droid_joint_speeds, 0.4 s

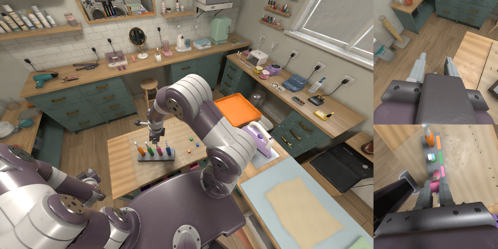R joints -23 7 40 99 19 26 120, 393 -12 245, 9 19 -98, 92 -40 1, 19. L joints 29 13 53 127 1 -68 -15, 366 366 216, 71 42 -57, 36 -91 -22, 44. Torso joints 863. Base. Camera 8 -29 869, 53 -25 -81, -42 -91 0

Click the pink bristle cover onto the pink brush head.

[0.02, 0.09, 0.05, -0.06, 0.09, -0.05, -0.10, 0.88, 0.00, 0.00, 0.00, 0.00, 0.00, 0.00, 0.00, 0.53, 0.000, 0.000, 0.000, 0.000]
